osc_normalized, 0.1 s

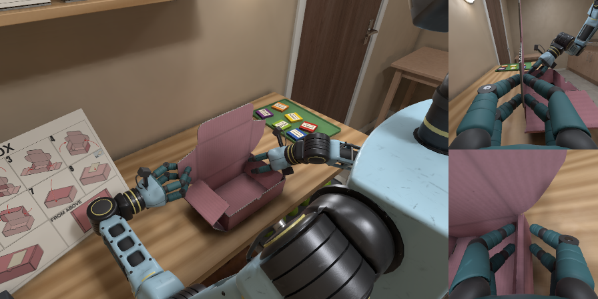R 470 -126 50, 75 17 -64, 0 -96 -26, 21, tips 19 -20 130, 19 18 130, -19 18 130, -19 -21 131. L 505 123 131, 0 -100 0, -99 1 -11, 0, tips 19 5 131, 19 -8 131, -19 -6 131, -19 7 130. Base. Camera 7 426 659, 59 -52 -61, -66 -75 1

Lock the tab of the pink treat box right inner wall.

[0.002, -0.003, -0.012, -0.043, -0.025, -0.007, 0.91, 0.000, -0.035, 0.015, 0.000, 0.050, 0.023, 0.000, 0.053, 0.022, 0.000, -0.054, 0.026, 0.003, 0.000, 0.000, 0.000, 0.000, 0.000, 1.00, 0.000, 0.000, 0.000, 0.000, 0.000, 0.000, 0.000, 0.000, 0.000, 0.000, 0.000, 0.000, 0.000, 0.000, 0.000]
